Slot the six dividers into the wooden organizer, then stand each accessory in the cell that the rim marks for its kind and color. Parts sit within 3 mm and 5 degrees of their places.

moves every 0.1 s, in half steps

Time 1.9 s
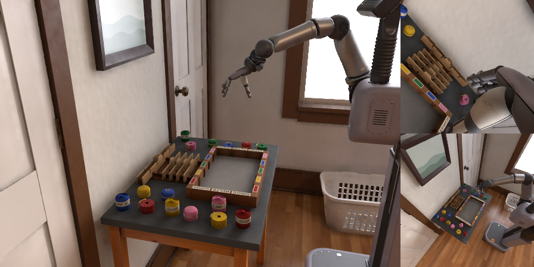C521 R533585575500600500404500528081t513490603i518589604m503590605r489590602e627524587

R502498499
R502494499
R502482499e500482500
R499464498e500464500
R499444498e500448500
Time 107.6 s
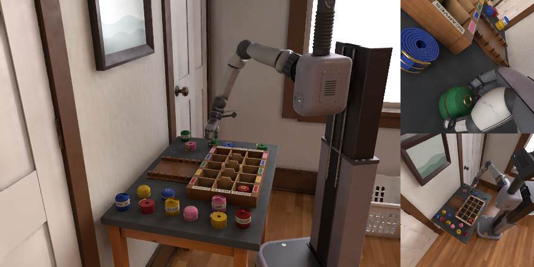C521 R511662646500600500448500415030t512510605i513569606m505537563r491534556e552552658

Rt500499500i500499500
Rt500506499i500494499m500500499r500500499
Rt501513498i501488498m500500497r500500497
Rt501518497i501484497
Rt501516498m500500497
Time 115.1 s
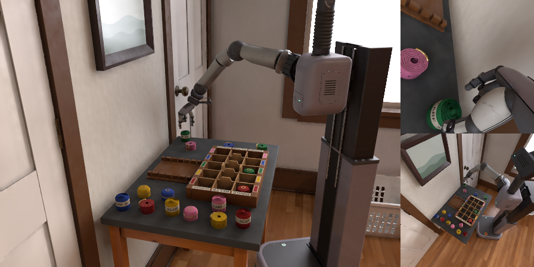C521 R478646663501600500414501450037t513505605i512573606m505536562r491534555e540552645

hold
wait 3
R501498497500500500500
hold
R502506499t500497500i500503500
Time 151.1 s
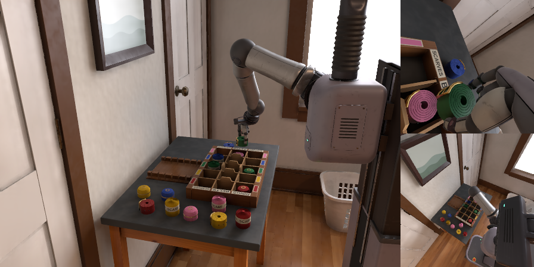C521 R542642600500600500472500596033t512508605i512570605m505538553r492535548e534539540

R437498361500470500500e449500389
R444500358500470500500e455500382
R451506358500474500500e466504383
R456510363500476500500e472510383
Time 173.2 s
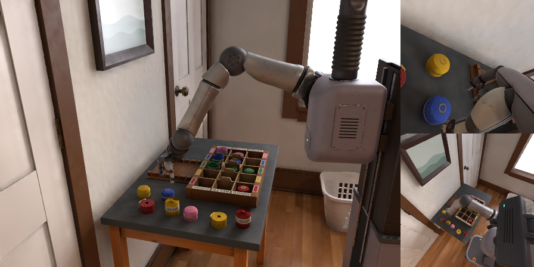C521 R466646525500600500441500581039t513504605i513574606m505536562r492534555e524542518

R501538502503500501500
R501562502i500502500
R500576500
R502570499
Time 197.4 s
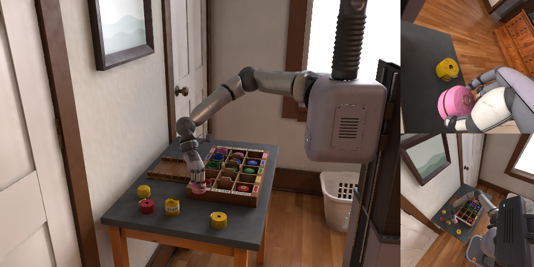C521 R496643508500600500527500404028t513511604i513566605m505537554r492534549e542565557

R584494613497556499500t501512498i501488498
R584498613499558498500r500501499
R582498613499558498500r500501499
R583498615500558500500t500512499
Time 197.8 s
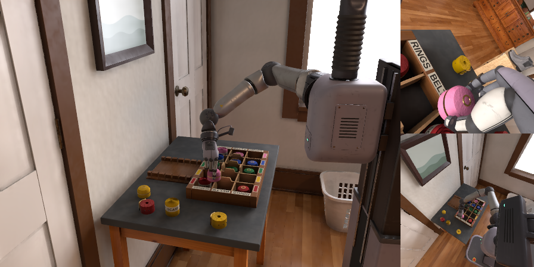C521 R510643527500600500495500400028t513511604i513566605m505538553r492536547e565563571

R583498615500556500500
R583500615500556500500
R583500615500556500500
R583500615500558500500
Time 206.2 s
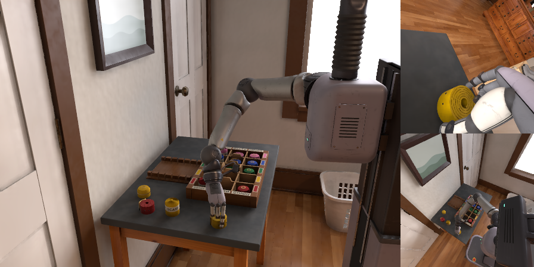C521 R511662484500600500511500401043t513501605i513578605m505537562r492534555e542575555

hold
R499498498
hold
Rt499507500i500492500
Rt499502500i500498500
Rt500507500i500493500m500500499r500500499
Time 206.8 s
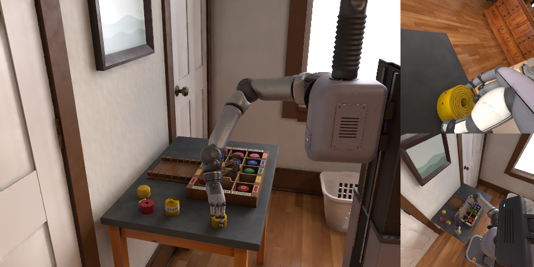C521 R511662484500600500511500401036t513506605i513572606m505537562r492534555e542575555

Rt500503500m500500501r500500501
hold
Rt500501500i500498500m500500501r500500501
Rt501508500i501491500m500500498r500500498
Rt501515499i501485499
R501486497t501516498i501484498m500500497r500500497
R501466497t501518498i501483498m500500497
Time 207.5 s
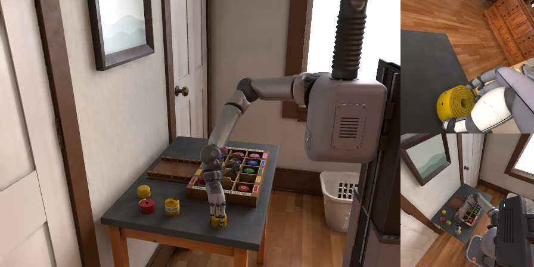C521 R511661484500600500511500401033t513508605i513570606m505537560r492534553e542575555

R502436499500502500500i502482498r500500498
R501408504500504500500m500500497r500500498
R505400526500518500500r500500498
R514416563500540500500
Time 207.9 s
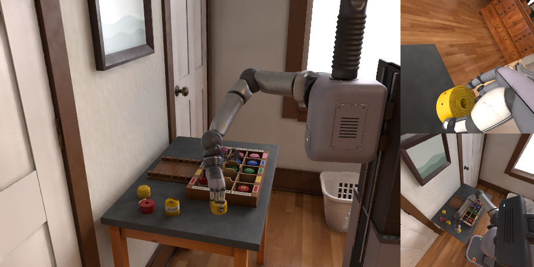C521 R511647487500600501506501400033t513508605i514569606m505537557r492534551e544567559

R522444600500562500500t501518498m500500497r500500498
R526470624500578500500e646478578
R528486634500584500500
R528496636500588500500i500483497m500501498r500501498
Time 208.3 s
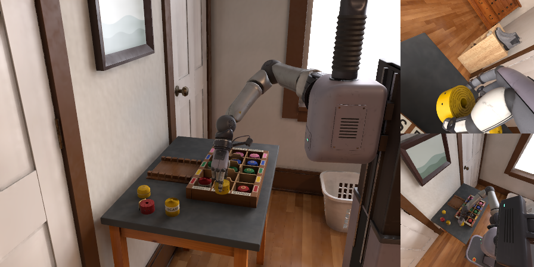C521 R515642507500600501464501407033t513508605i514569606m505537554r492534549e565562571

R528498636500588500500
R528498636500590500500
R528502636500584500500
R528508636500576500500r500501499
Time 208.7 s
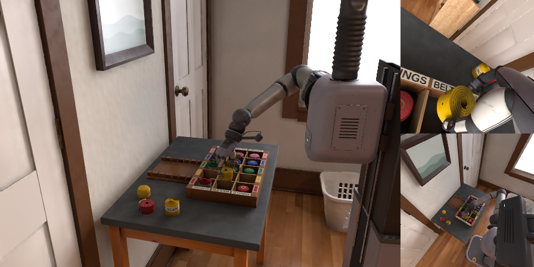C521 R520642530500600500424500435033t513508605i512569605m505538553r492535548e594568575

R526516622500558500500
R519520597500536500500
R512518564e531506491
R506512534
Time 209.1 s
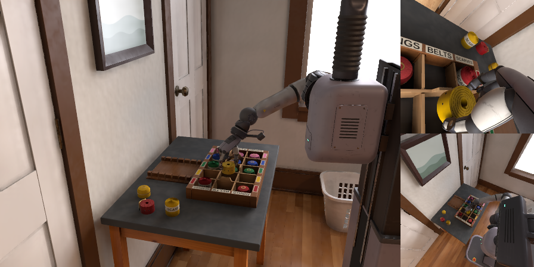C521 R523645545500600500412500452033t513508605i512569605m505538553r492536547e608573572

hold
R501500502502500499500
hold
hold
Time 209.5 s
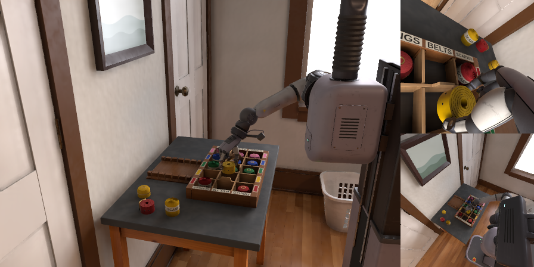C521 R523646546500600500412500452033t513508605i512569605m505538553r492536547e609572572

R499498498
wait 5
R496518495
R495540493
R495560493
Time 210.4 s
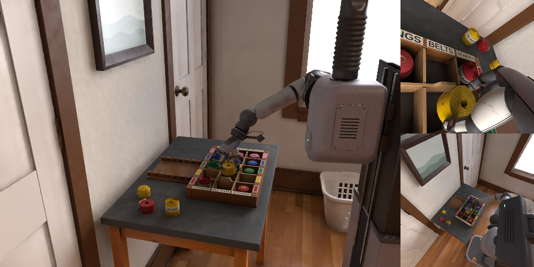C521 R523648546500600501412500452033t513508605i512569605m505538553r492536547e607572573

R499570496
R499562498
R501546497
R499526498
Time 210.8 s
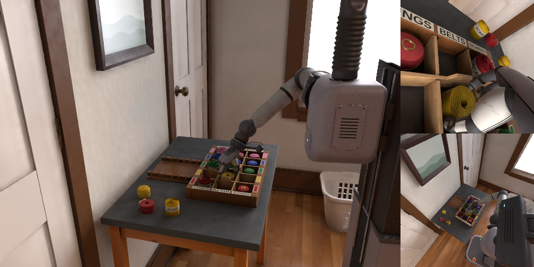C521 R522659546500600500412500452033t513508605i512569605m505538553r492536547e598570575

Rt500518498i502483498
hold
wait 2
Rt500509499i501491499
R499498498t501500500i499500500
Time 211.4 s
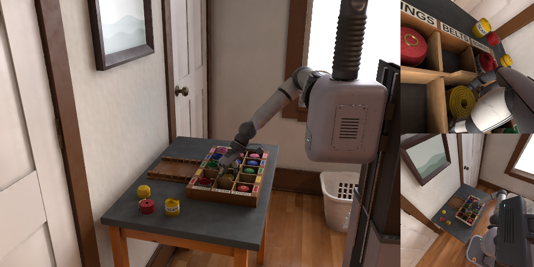C521 R522660546500600500412500452034t513507604i513570605m505538553r492536547e596569575

R499494498t500499500i500502500
R499490496t500497500i500503500
R499480496t500497500i501503500
R501466496
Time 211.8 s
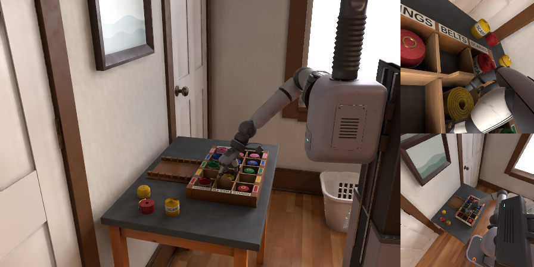C521 R522658546500600500412500452038t513504605i513572605m505538553r492536547e598570575

R501442497i500503500
R496426495t499500500m500499503r500499502
R472432474500496500500t500501500m500500505r500499504
R444452450499490498500t500501500m500500505r500498505
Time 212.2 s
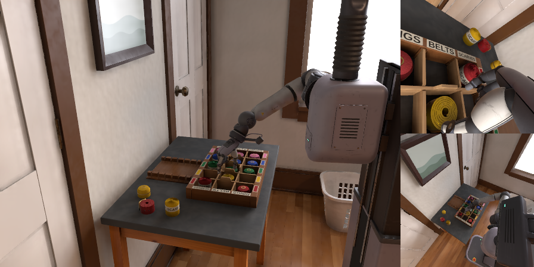C521 R520648544500600500413500451039t512504604i512574605m505537556r492535550e604571574

R417474427499480498500m500500505r500499505
R403488417500470500500m500499504r500499505
R399496412500464500500m500499504
R401500410500460500500r500500502
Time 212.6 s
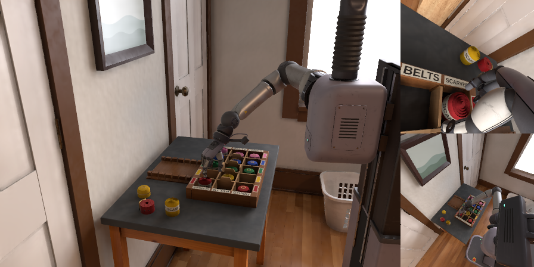C521 R505646531501600500422501437039t513504604i512574605m505536562r492533555e582564575

R400500408500460500500
R400500408500460500500
R399498406499458503500
R400498408498458501500
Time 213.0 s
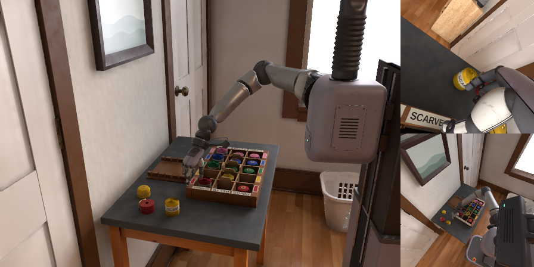C521 R489646517501600501439501421038t513504604i512574605m505536562r492534555e558562568

R403498409498460501500
R408500413498462501500
R426498426498470501500
R447498444499478503500
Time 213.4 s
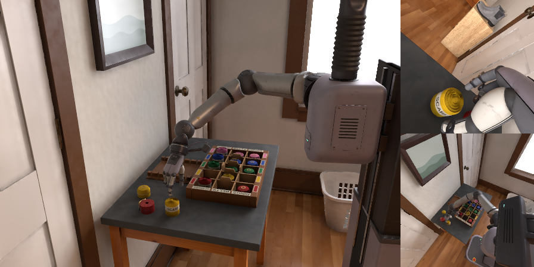C521 R474646504501600500456501410038t513504604i512574605m505536562r492534555e542568556

R470498468
R488498483501494502500
hold
hold
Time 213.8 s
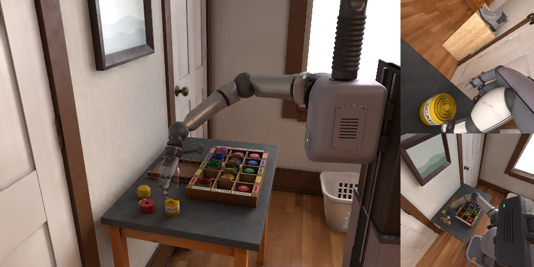C521 R472646501500600500459500409038t513504604i512574605m505536562r492534555e538570552

R500498500500500500500
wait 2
R501498497
hold
R501500497t500498500i500502500
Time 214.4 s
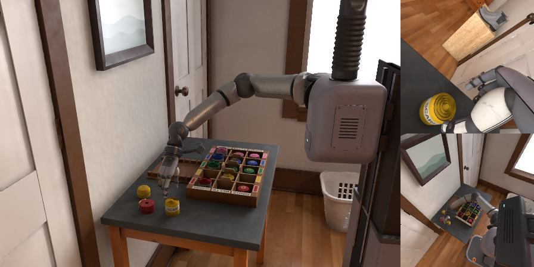C521 R471646501501600500459500409039t513504604i512574605m505536562r492534555e538570552

R503512497
R506528498501500502500t500498500
R506544498
R504554499
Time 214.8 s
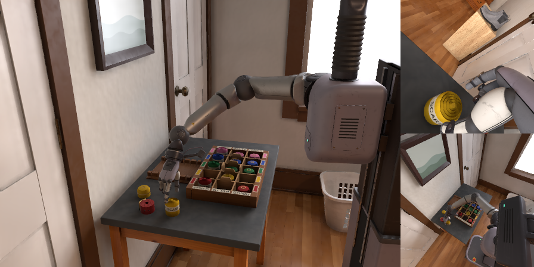C521 R472651501500600500459500409041t513502605i512576605m505536562r492534555e538572552

R502550499
R501542497
R501526497
hold
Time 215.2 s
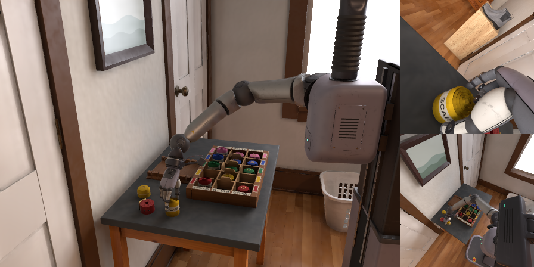C521 R472658501500600500459500409041t513502605i512576605m505536562r492534555e537576550

hold
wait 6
R502498499t500508500i500492500
Rt500502500i500498500
Rt500508500i500492500m500500499r500500499
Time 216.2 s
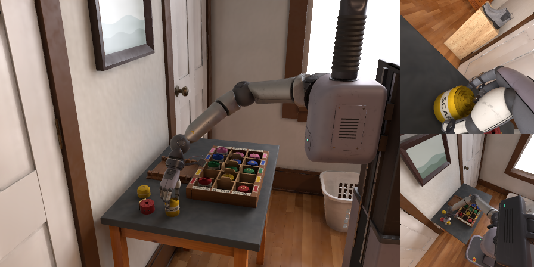C521 R472658501500600500459500409035t513506605i512572605m505536562r492534555e537577550

R501498497t500503500m500501500r500501500
Ri500496500r500500501
Rt500503500i500497500m500500501r500500501
Rt500504500
Rt500503500i500496500
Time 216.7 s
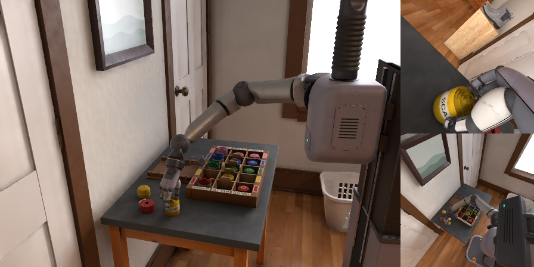C521 R472658501500600500459500409029t512510605i512567606m505537563r492534556e537577550

Rt500509499i501490499m500500498r500500498
Rt501515498i502483497m500500497
R501486497t501516498i502483497r500500497
R502468499t501518497i502481496m500500497
R502438499t501517497i502483497m500500497r500500498
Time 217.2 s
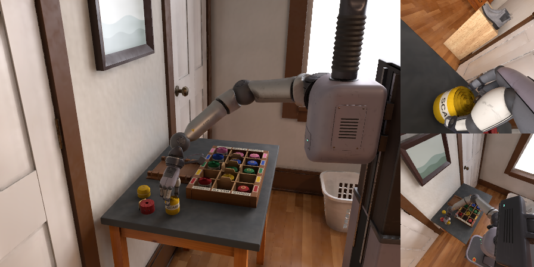C521 R472655501500600500459500409028t513511605i513566605m505537559r492534553e537576551

R504410501t501516498i501485498r500500498
R515400518500508500500t501514498i501486498m500500497r500500498
R534414550500522500500t501512498i501487498r500500498
R555440580500534500500t501511499i501488499m500500497r500500498e583452573
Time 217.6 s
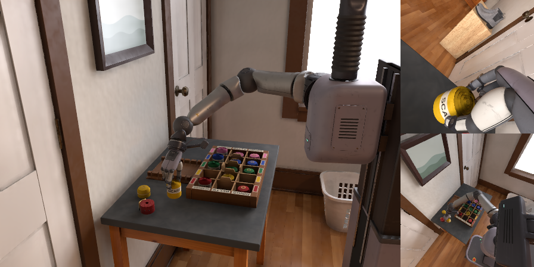C521 R475641506500600500453500412028t513511604i512566605m505537556r492534550e541566556

R569468601500544500500t500509499i501490499r500500498
R576486609500548500500i501491499m500500498r500501498
R579494612500550500500t500508500i501492499m500501499
R579496612500550500500t501507500i501493499
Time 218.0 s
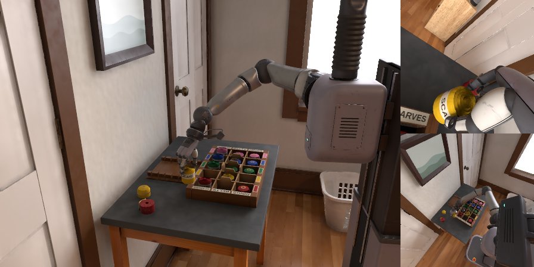C521 R487638524499600501431500427029t512510605i512566606m505537554r492535548e559561568

R580498614499550498500m500500501r500501500
R579502612499546498500t501509499i501492499
R577510611499540498500t500513498i501488498
R568516597500530500500t501517497i502484497m500501499r500501499
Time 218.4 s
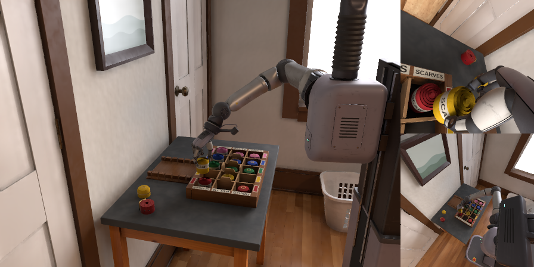C521 R500639543500600500415500447028t513511605i513566605m505537555r492536548e580562575

R552520577500518500500
R534516550500510500500t501514498i501486498
R517510526t501512498i501488498m500500499
Rt500511499
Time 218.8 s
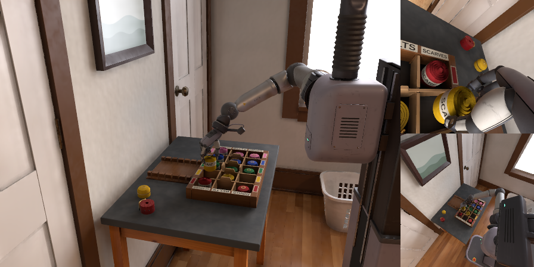C521 R505642551500600500412500452029t513511604i513566605m505538553r492536547e590566576

Rt501510499i501490499
hold
hold
R499518498t501512499
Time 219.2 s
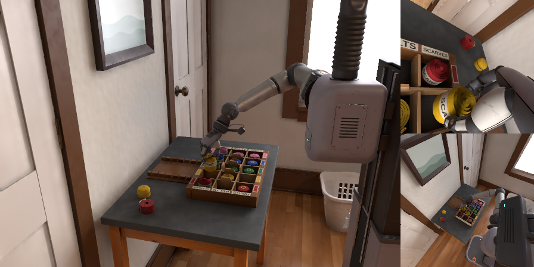C521 R505642551500600500412500452029t513510604i513566605m505538553r492536547e591566576

R497538499i501489498
R497560499
R497568499
R499562498
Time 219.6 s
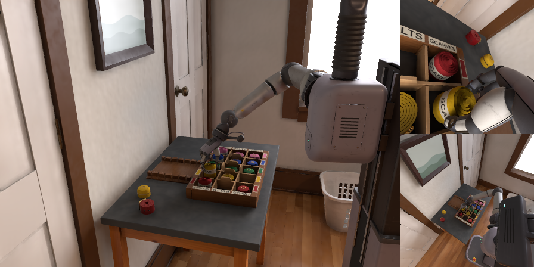C521 R505651551500600500412500452029t513511604i513566605m505538553r492536547e585565575

R499546498
R501526497
hold
hold
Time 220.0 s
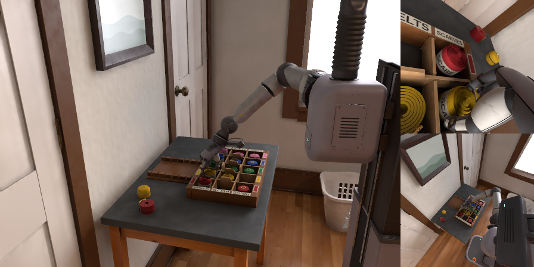C521 R505656551500600500412500452029t513511604i513566605m505538553r492536547e581566575

R499500498
Rt501513498i500488498
hold
hold
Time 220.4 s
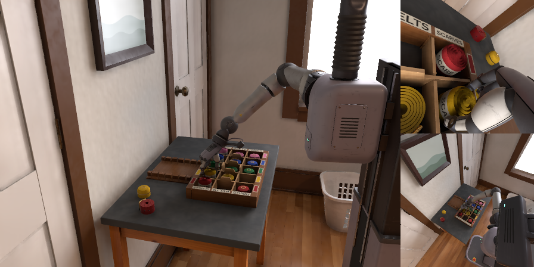C521 R505656551500600500412500452028t513511604i512566605m505538553r492536547e581566575

R501498497t500506500i501494500
R501496497t499500500i501500500
R501494497t500498500i501501500
R499490498t500497500i500502500
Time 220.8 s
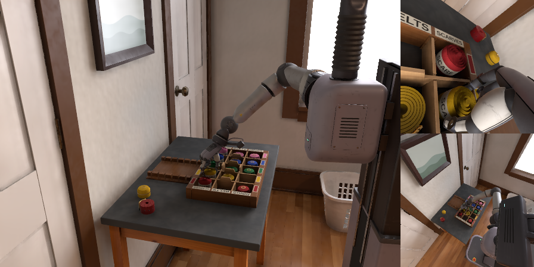C521 R505656551500600500412500452031t513509604i513567605m505538553r492536547e581565575

R499480498t500496500i500503500
R499466498t500496500i500506500m500499502r500499502
R501442497t500498500i500505500m500499506r500499504
R494426496i500503500m500498506r500499504
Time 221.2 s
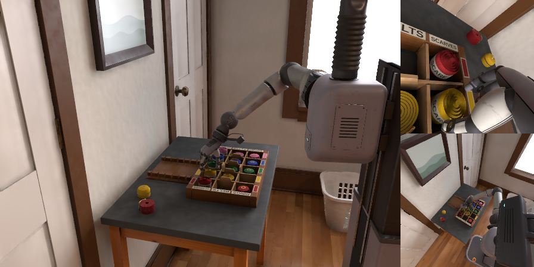C521 R505650551500600500412500452037t513505604i513573605m505537556r492535550e584565575

R461432484500504500500m500499506r500499505
R423452474500506500500m500500504r500499504
R407476469502510499500m500501503e407474488
R408492468502512499500r500499502e402478481
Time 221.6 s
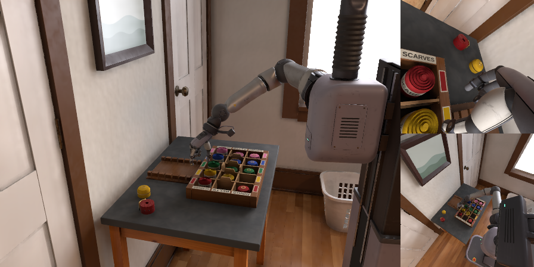C521 R494642548500600500410500456037t513505604i513573605m505536561r492534554e579562575

R421502468500514500500e407476475
R426504469498514501500e390444458
R410506468500518500500e361426430
R385506468503524501500e344434406
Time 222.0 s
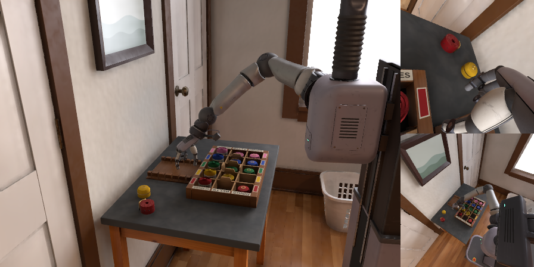C521 R481644543501600499407501463037t513505604i513573605m505537562r492533555e561555569

R367506466503528501500e350464391
R359508460503530501500e368496387
R357508455503528501500e385524388
R360508451501528502500e399544387
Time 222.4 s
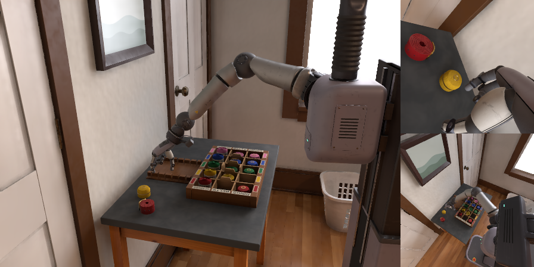C521 R458645537501600501402501479037t513505604i513573605m505537562r492533555e538552551

R382508454501524502500e423548400
R411506463501518502500e443548420
R447504476
hold
